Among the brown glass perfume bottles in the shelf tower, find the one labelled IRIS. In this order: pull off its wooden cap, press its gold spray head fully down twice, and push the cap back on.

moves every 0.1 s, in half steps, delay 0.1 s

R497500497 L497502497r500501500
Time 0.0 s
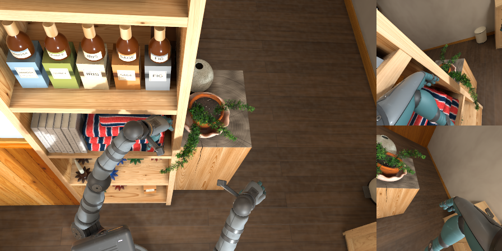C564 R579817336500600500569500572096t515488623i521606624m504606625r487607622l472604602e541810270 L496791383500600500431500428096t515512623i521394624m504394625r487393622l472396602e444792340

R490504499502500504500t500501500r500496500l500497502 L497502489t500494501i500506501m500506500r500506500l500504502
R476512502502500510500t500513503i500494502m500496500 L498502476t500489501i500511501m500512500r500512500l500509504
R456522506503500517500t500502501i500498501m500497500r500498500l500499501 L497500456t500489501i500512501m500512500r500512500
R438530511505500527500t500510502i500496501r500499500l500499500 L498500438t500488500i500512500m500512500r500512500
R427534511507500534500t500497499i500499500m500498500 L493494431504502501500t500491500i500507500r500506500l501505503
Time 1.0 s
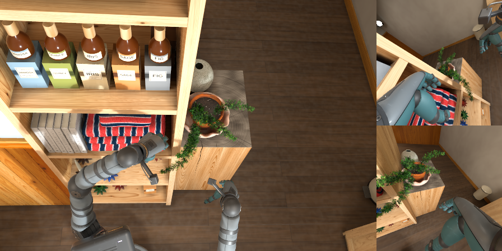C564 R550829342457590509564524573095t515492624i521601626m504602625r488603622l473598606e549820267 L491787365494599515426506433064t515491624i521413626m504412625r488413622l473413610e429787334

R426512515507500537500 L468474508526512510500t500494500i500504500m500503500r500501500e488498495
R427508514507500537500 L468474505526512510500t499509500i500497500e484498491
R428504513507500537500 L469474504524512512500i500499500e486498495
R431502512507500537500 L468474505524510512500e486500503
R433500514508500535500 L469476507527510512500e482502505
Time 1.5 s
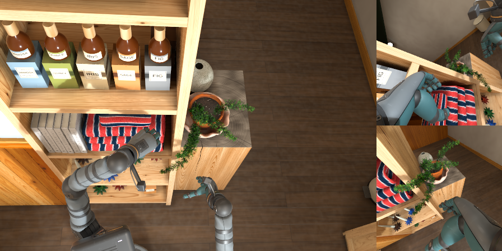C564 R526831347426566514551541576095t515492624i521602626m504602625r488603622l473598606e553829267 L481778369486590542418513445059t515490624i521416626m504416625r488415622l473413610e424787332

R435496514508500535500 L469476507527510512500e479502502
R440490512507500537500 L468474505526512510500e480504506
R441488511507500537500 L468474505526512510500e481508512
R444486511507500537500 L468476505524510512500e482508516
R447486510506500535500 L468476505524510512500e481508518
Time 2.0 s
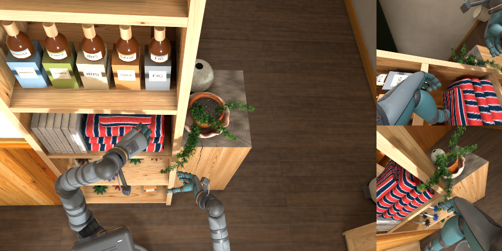C564 R509827351408536518535550579095t515492624i521602626m504602625r488603622l473598606e555837269 L473771372483574565411517458060t515490624i521416626m504416625r488415622l473413610e418788334

R451482509508500535500 L469478507526510510500e479510516
R455480507508500535500 L469476507526510510500e479512516
R458478507507500537500 L468476505524510512500e482512516
R463478507507500537500 L468476505526512513500e481514518
R468478505508500535500 L469476507527512512500e478514518
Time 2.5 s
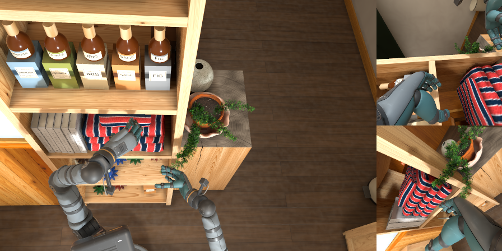C564 R497820355402501520517554583095t515492624i521602626m504602625r488603622l473598606e555846271 L464764375484554583405515472060t515490624i521416626m504416625r488415622l473413610e411791339

R469474504508500535500 L469476507526510510500e479514516
R473474505506500535500 L468478505524510512500e479514516
R477476504506500535500 L469478507524510512500e479516516
R483476501508500535500 L468476508526510510500e482518519
R487474502508500535500 L469476507526510510500e485520522
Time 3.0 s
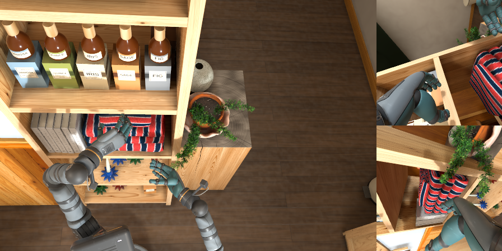C564 R490812356408467518499550586095t515492624i521602626m504602625r488603622l473598606e554854274 L455756379488530595402511485060t515490624i521416626m504416625r488415622l473413610e405796343

R492474500507500537500 L469476507524510512500e488520522
R494478500507500537500 L468476508524510512500e488520522
R499480499506500535500 L471478508524510512500e490522523
R503480497505500532500 L473480508523510510500e494520521
R504484496505500527500 L479484505517508508500e498516517
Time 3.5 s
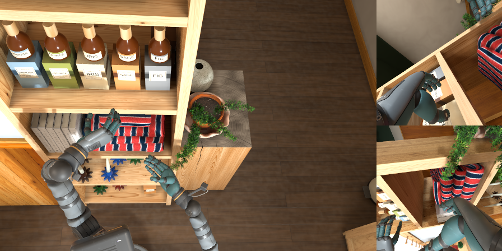C564 R490805357424437515483542589095t515492624i521602626m504602625r488603622l473598606e551863277 L447749382497506600400502496060t515490624i521416626m504416625r488415622l473413610e402801349

R503490497505500518500 L486488503512504505500e502512513
R503494497503500511500 L492494500506502503500
hold
hold
hold
L501498496
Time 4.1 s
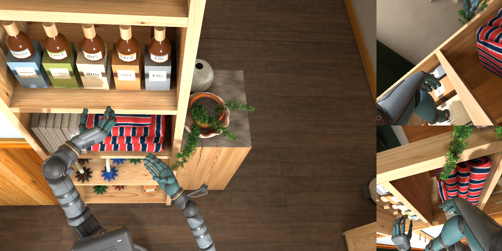C564 R490803357431429514479538590095t515492624i521602626m504602625r488603622l473598606e550866278 L445748383499501600400500499060t515490624i521416626m504416625r488415622l473413610e402802350

R498498496
R498498493
R498498493
hold
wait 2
R498494496e499496501 L500492494e500496503
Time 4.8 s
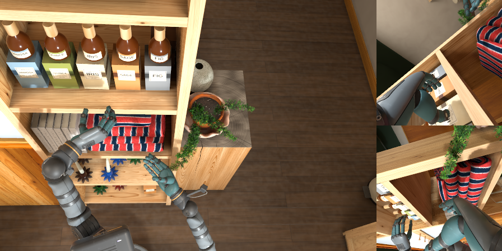C564 R490803357431429514479538590095t515492624i521602626m504602625r488603622l473598606e550866278 L445748384499501600400500499060t515490624i521416626m504416625r488415622l473413610e402802350

R498484496e499486501 L500482494e500486503
R500472494e499476501 L498474496e500476503
R501464496e499468501 L500464497e500468503
R500456497e499458501 L500456497e503460503
R500448497e500452503 L501448496e506454500
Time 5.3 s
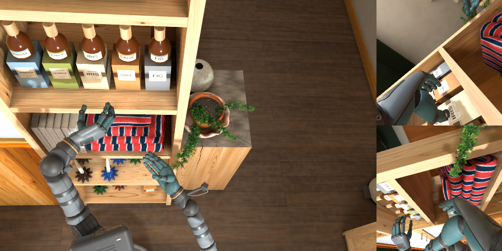C564 R490796357431429514479538590095t515492624i521602626m504602625r488603622l473598606e550860278 L445740384499501600400500499060t515490624i521416626m504416625r488415622l473413610e402797350

R498448496e500452503 L500448494e506454497
R500454494e499458501 L500454494e503458500
R501460496e499462501 L500458494e500462503
R500460497e497464503 L500458497e500462503
R500458497e497462503 L500458497e500462503
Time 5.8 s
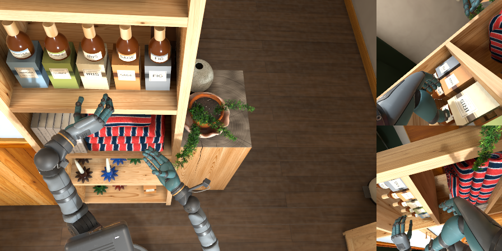C564 R490781357430429514479538590095t515492624i521602626m504602625r488603622l473598606e550845278 L445726384499501600400500499060t515490624i521416626m504416625r488415622l473413610e403781350

R498458496e499460501 L501458496e500462503
R500456494e499460501 L500456494e501460501
R500460494e499462501 L500458494e500462503
R500460497e499462501 L500460494e499462504
R500456497e497458503 L501456496e500460503
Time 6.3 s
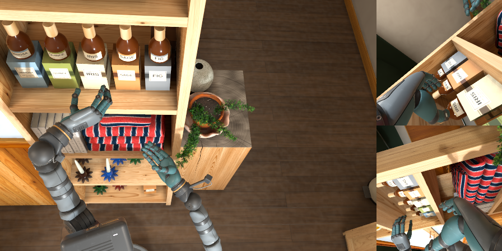C564 R490770357431429514479538590095t515492624i521602626m504602625r488603622l473598606e550833278 L445715383499501600400500499060t515490624i521416626m504416625r488415622l473413610e402770350

R498456496e497460503 L500456497e501458501
R500458494e499462501 L500458494e500462503
R500458494e499462501 L500458494e500462503
R501456496e497460503 L500456494e501460501
R500458497e497462503 L501458496e500462503
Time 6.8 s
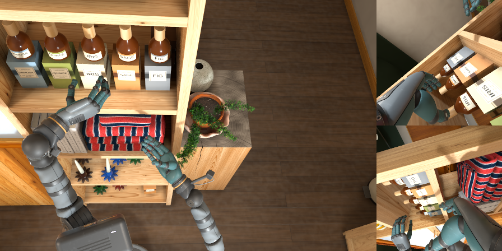C564 R490758357431429514479538590095t515492624i521602626m504602625r488603622l473598606e550821278 L445703383499501600400500499060t515490624i521416626m504416625r488415622l473413610e403758350

R498458496e497460503 L501458496e500462503
R498460496e499462501 L498460496e499462504
R500468494e497468500 L498466496e496468507
R500478494e497480500 L501476496e495478509
R500488497e497488503 L501488496
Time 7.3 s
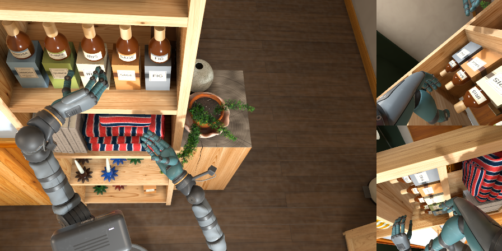C564 R490749357431429514479538590095t515492624i521602626m504602625r488603622l473598606e550813278 L445694383499501600400500499060t515490624i521416626m504416625r488415622l473413610e402749350

Re499500501
hold
hold
hold
L498496511503500500500t500497500i500502500m500503500r500503500l500501500
R500498494 L496496534t501495500m500501500l500503500e513512521
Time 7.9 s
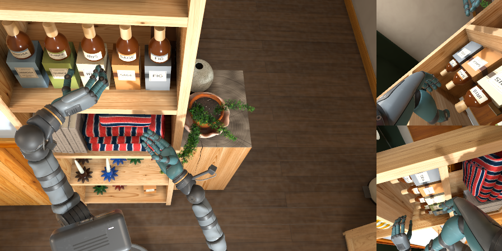C564 R490748357431429514479538590095t515492624i521602626m504602625r488603622l473598606e550811277 L445693384499500600400500499060t515490624i521416626m504416625r488415622l473413610e401748351

L495498561t501485499i500507500m500504500e525516532
L495500582t500497500i500501500m500501500e521516528
L492498591t500503500m500501500
L491496589t499505501i500500499m500502500r500502500l499502500
L494496574t500502500i500501500
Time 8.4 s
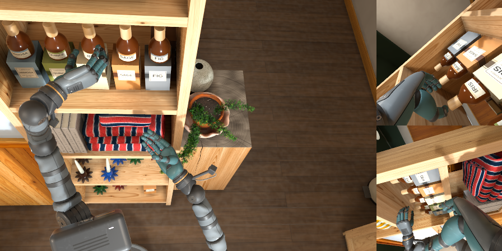C564 R490748357431429514479538590095t515492624i521602626m504602625r488603622l473598606e550811277 L444693406499500600400500499051t515485624i521419626m504419625r488418622l473416610e406751357

L498496555
L500498535
L501498517
L499498504
L499498499
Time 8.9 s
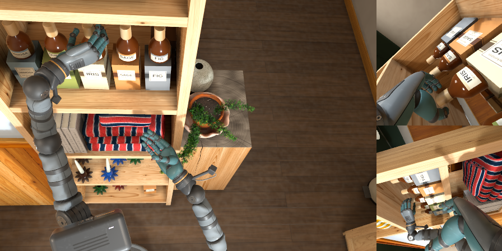C564 R490748357431429514479538590095t515492624i521602626m504602625r488603622l473598606e550811277 L443692418499500600400500499050t515485624i521420626m504421625r488420622l472418610e409751357

hold
L501498496
hold
hold
hold
hold
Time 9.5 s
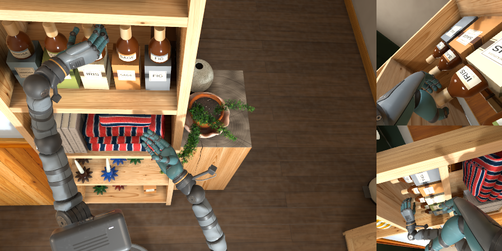C564 R490748357431429514479538590095t515492624i521602626m504602625r488603622l473598606e550811277 L443692419499500600400500499050t515485624i521420626m504421625r488420622l472418610e409751357

L500498492
L500498489
hold
hold
Li500501500m500501500l501499500
L500498500i500502500m500502500r500505500l501504500
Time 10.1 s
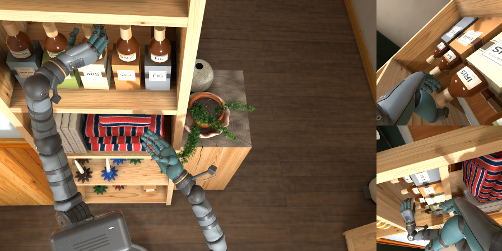C564 R490748357431429514479538590095t515492624i521602626m504602625r488603622l473598606e550811277 L443692418499500600400500499050t515485624i521420626m504421625r488420622l472418610e409751357

L500500503t500493499i500504499l500505500
L500500506t500498500i500502500m500502500r500502500l500500499
L499500504t500497500i500502500r500502500l500502500
L500500500t501488498i500507499m500505499
Lt500498500i500502500m500501500l500503500
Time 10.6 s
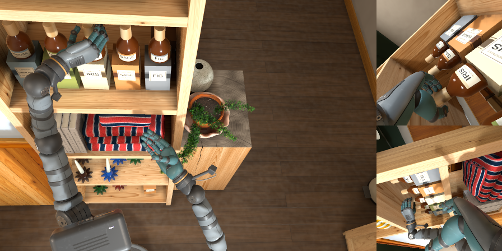C564 R490748357431429514479538590095t515492624i521602626m504602625r488603622l473598606e550811277 L443692420499500600400500499040t515480624i521425625m504424625r488424622l473422609e409751358

Lt501489498i500506499m500504499
Lt499502501i500501500m500502500r500503500
Lt499499501i500504500m500504500r500505500l500504500
Lt499505502i500498501m500504501r500505500l500505500
Lt500504501m500504501r500505500l500505500
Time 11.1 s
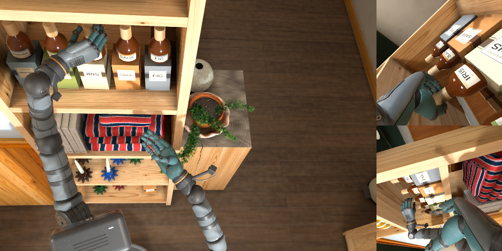C564 R490748357431429514479538590095t515492624i521602626m504602625r488603622l473598606e550811277 L443692420499500600400500499032t515476624i521430625m504428625r488428622l472425609e409751358

Lt500503500m500505500r500505500l500505500
Lm500506500r500505500l500505500
Lt501488498i500506499m500502499
Lt502478495i500511498m500503498
L500498494t503471491i500515496m500506497
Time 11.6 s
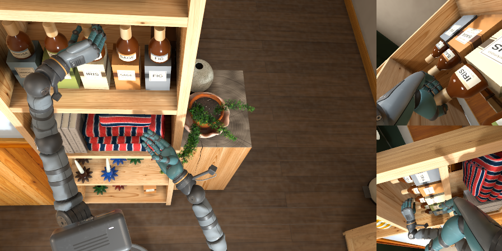C564 R490748357431429514479538590095t515492624i521602626m504602625r488603622l473598606e550811277 L443693420499500600400500499028t515474624i521431625m504431626r488435622l472433609e409751358

L500488494t502476492m500510496
L503480494t502477492i499514496m500512496r500501500l500502500
L503480491
L500486492
L498490493
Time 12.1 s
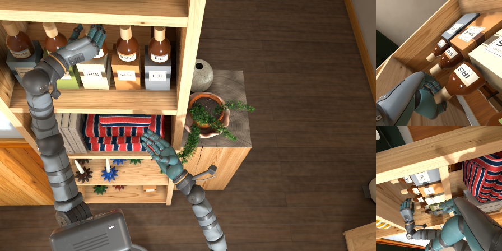C564 R490748357431429514479538590095t515492624i521602626m504602625r488603622l473598606e550811277 L443689420499500600400500499026t517472624i520431625m504432625r488436622l472435609e412747355

hold
hold
Lt499477492
hold
hold
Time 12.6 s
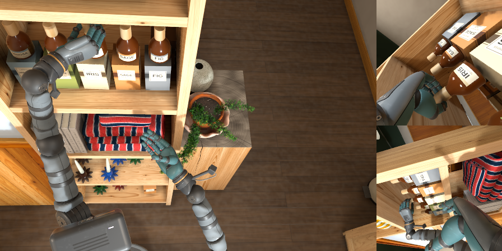C564 R490748357431429514479538590095t515492624i521602626m504602625r488603622l473598606e550811277 L443689420499500600400500499026t516472624i520431625m504432625r488436622l472435609e412747354

hold
hold
hold
R503496494502500507500 L501498476
R505492494503500514500 L501498452
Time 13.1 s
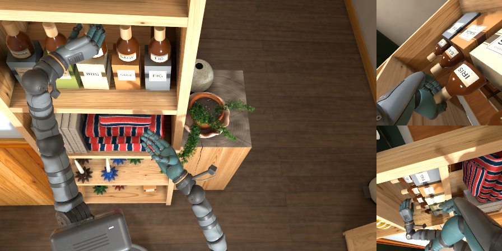C564 R491748357432428514479537590095t515492624i521602626m504602625r488603622l473598606e550812277 L443689419499500600400500499026t516472624i520431625m504432625r488436622l472435609e412747355

R510488493505500521500 L502498425
R514486494505500530500 L502498404500502500500t499477492
R517488494507500534500 L506498394
R521490492508500535500 L513502392499504501500e485492486
R524494492507500537500 L535506401499512501500
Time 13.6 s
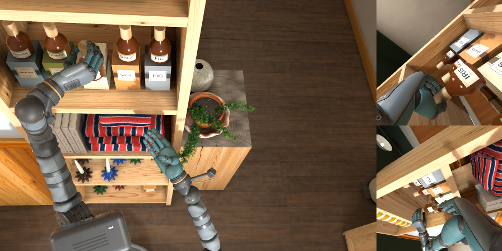C564 R496744356454411509470525592095t515492624i521602626m504602625r488603622l473598606e544822281 L444689394500499600400500500026t515472624i520431625m504432625r488436622l472435609e406748353

R525498493507500537500 L558510414499520501500
R528502493507500537500 L577516432500528503500
R531504493507500537500t500502500m500498500r500497500l500502499 L586518446499532504500
R528506493507500534500t500504501i500501500m500499500 L589518449499532504500
R527508492507500531500t500514502i500495501m500496500r500498500 L587516447500532503500t499477493e526504510
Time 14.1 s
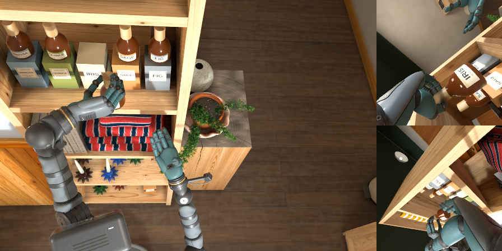C564 R505745355487401503464507593092t515494624i521602626m504601625r488600622l473598606e528838285 L466694376526501597403497526026t515472624i520431625m504432625r488436622l472435609e412747355

R521508489505500524500t500501500i500498500m500499500 L587516447500532503500
R514506491503500514500t500507501i500499500m500498500 L586516449500532503500
R508502494502500507500t500493499i500506498m500501500e483506503 L589518449502534504500
Rt500499500i500507498m500499500e496500502 L590520450500532503500
Rt500494499i500506498m500501500 L589520451500532503500
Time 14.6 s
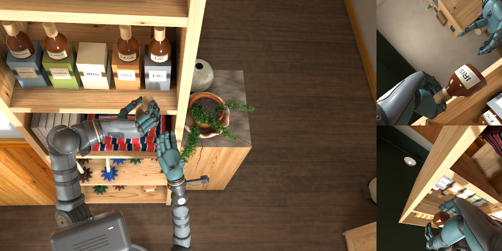C564 R509746354500400500464500593085t515498625i521596627m504599625r488600622l473598605e519843286 L489699363551502586414494551027t514473624i520432625m504432625r488436622l472435609e419748357

L585524453500532503500
L565548462500524503500
L541574473501516501500e500542535
L518582487
L503580494500502500500
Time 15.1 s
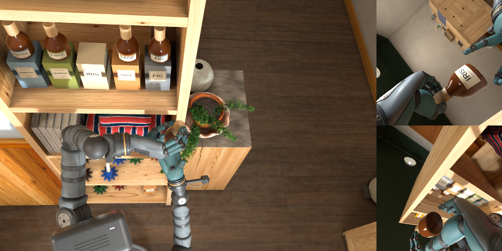C564 R509746354500400500464500593089t515494625i521597627m504600625r488600622l473599605e519843286 L508715353569503572428492569027t514473624i520432625m504432625r488436622l472435609e425756364

L498566496
Ri501505498 L498548496
Ri501505498 L501530496
Ri501506497 L501514496
Ri500506497
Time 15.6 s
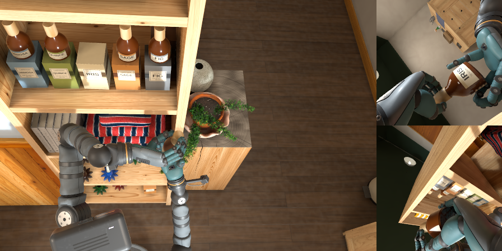C564 R509746354500400500464500593090t515494625i521598626m504600625r488600622l473599605e519843286 L508728353569503572428493569027t514473624i520432625m504432625r488436622l472435609e422763369

Ri500506496
Ri500506496
Ri500503496
Ri500498501 L500498494
Ri500496503
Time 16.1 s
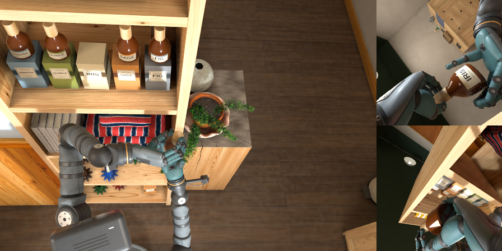C564 R509746354500400500464500593093t515494625i521604622m504600625r488600622l473599605e519843286 L508728354569503572428492569027t514473624i520432625m504432625r488436622l472435609e422763369

Ri500495503
hold
hold
Rt500499500m500499500l499499501
Rt500504500i500501500m500495500r500495500l499496502 L501500496501500499500
Rt500504500 L501500496503502497500
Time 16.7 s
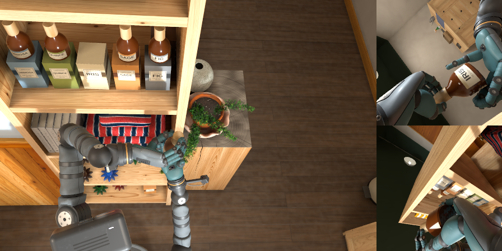C564 R509746354500400500464500593090t515494625i521600625m504598625r488599622l472597606e519843286 L508728353569503572428493569027t514473624i520432625m504432625r488436622l472435609e422763369

Rm500495500r500495500l500497501 L500500494504500496500
Rt500503499m500497500r500497500
Rt500501500m500499500 L500500494501500499500
Rt500509501i500494501m500498500r500498500l500499500
Rt501520501i499488502m500495500 L500498497
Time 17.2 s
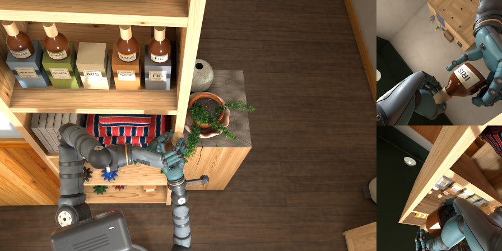C564 R509746354500400500464500593081t515500625i521600626m504593625r488593622l472594607e519843286 L508728353569500572428493569027t514473624i520432625m504432625r488436622l472435609e421764369

Rt502535498i499480502m500491499
Rt502539494i499479501m500490499
Rl500501500
Rt503538489i500482498m500488499r500494500l500496502
Rl500495502
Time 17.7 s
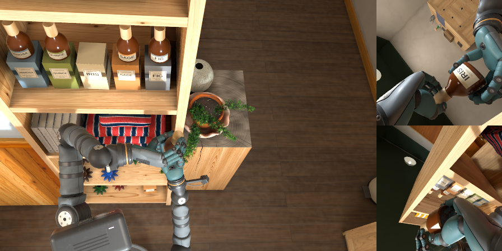C564 R509746354500400500464500593059t515513626i521587627m504587625r488591622l472593608e519843286 L508728354569500572428493569027t514473624i520432625m504432625r488436622l472435609e421764369

Rt503538489m500488499r500494500l501494502
hold
hold
R498498496500500500500 L501488493
L501476493
L500462494
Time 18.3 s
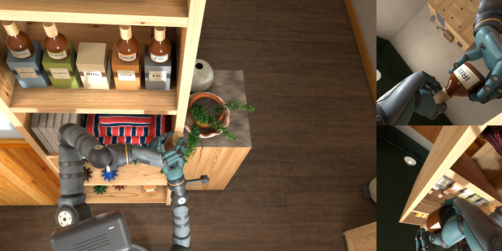C564 R509746354500400500464499593059t515514625i521588626m504588625r488586622l473587610e519843286 L508726353569500572428493569027t514473624i520432625m504432625r488436622l472435609e422763369

L498460496
L498464496
L501472496
L501482496
L498490496
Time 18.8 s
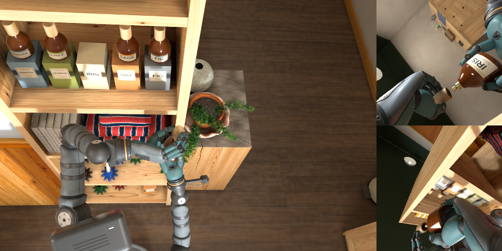C564 R509746354500400500464500593058t515514625i521588626m504588625r488586622l473587610e519843286 L508717353569500572428493569027t513473624i520432625m504432625r488436622l472435609e425758366

L498496496t502475492i500512497
hold
hold
Rt503536490i499481499m501486498 L510502510
L522504526497500500500e506510505
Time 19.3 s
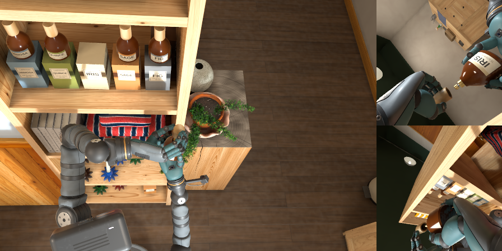C564 R509746354500400500464500593058t515514625i521588626m504588625r488586622l473587610e519843286 L508716353569500572428493569027t513473624i521432625m504432625r488436622l472435609e426759366

L537506548e512514508
L546508562497500500500
L547510561496500502500
L540510551496500502500
L524518530
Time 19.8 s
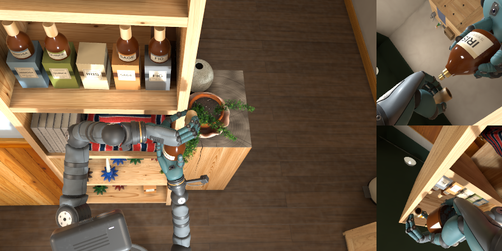C564 R509746355500400500464500593059t516514625i521588626m504588625r488586622l473587610e519843286 L519719369569503572428495569027t513473624i521432625m504432625r488436622l472435609e431762368

L507528510
L500530500
L499530499
L500530497
R503492494 L503532497
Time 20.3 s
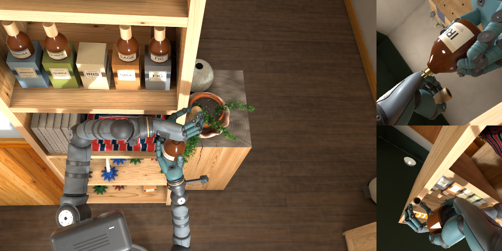C564 R508747354500400500464500593058t516514625i521588626m504587625r488586622l473587610e519843286 L521725373569503572428496569027t513473624i521432625m504432625r488436622l472435609e429767370

L504528496t503475492m501510497
Rm500488499 L504526496t504474491m501508497
L503522497
hold
hold
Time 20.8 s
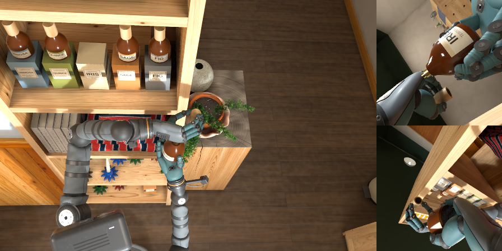C564 R509748355500400500464500593058t514514625i521587626m504588625r488586622l473587610e517844285 L521729373569507572428498570027t515473624i521432625m504431626r488436622l472435609e429768371

hold
L504508496510500498500
L504498496
L504488496
L501482496
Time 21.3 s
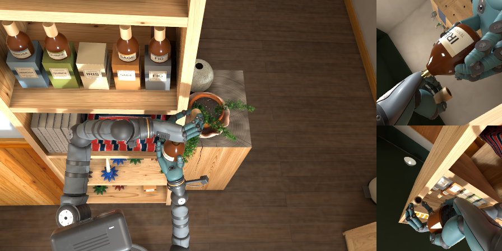C564 R509747354500400500464500593058t514514625i521587626m504588625r488586622l473587610e518843286 L521727372569507572428497569027t515473624i521431625m504431626r488436622l472435609e430766370

L501480496
L501484496
L498500496
L498518496e488514508
L500530497e485520510
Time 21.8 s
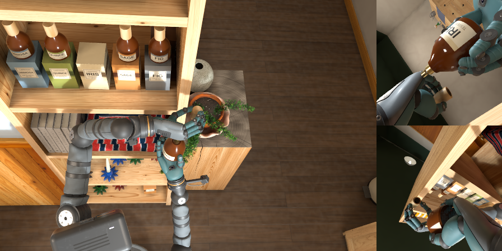C564 R509746354500400500464500593059t515514625i521587626m504588625r488586622l473587610e519843286 L521724372569504572428496569027t515473624i521431625m504431626r488436622l472435609e430766370

L501534496e488522510
L503532497
L504526496
L504522496
hold
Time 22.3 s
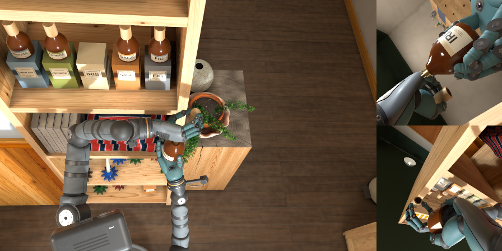C564 R509748355500400500464500593058t513514625i521587626m504588625r488585622l473587610e517844285 L521728373569506572428498570027t515473624i521431625m504431626r488436622l472435609e428768371

hold
hold
L504500496
L505482494
L504466493
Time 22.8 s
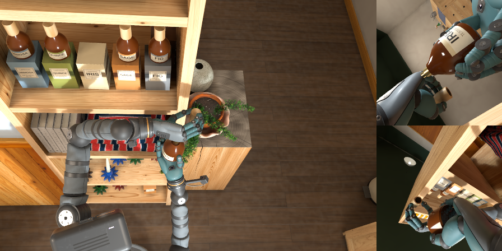C564 R509747354500400500464500593058t514514625i521587626m504588625r488585622l473587610e518844286 L521726373569507572428497569027t515473624i521431625m504431626r488436622l472435609e429766370

L498458487
L480466465508500497500
Rt502536491i500481499 L461482442510500498500
L448492430511500500500
L449496428510502501500
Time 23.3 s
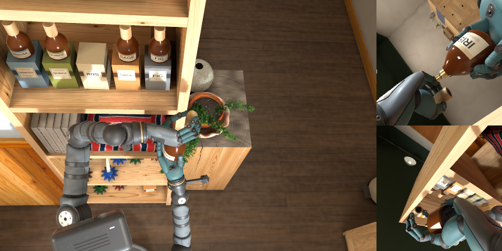C564 R509746354500400500464500593059t514514625i521587626m504588625r488585622l473587610e519843286 L514720362569501572428492569027t515473624i521431625m504431626r488436622l472435609e427762368

L464500445506502503500e480488492
L480500463503500503500
L491500481
L495498487
L497498492
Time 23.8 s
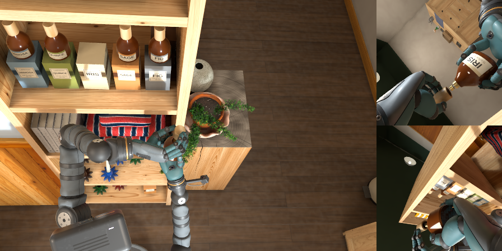C564 R509746354500400500464500593059t514514625i521587626m504588625r488585622l473587610e519843286 L508720354570500572429489569027t515473624i521431625m504431626r488436622l472435609e424759366

hold
hold
hold
L500510497500500497500
L500522497
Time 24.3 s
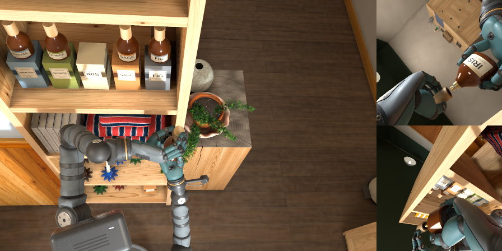C564 R509746354500400500464500593059t514514625i521587626m504588625r488585622l473587610e519843286 L508720354570500572429490569027t515473624i521431625m504431626r488436622l472435609e424759366

L498526496
L497526494
L498524493
L500524494
L500524497
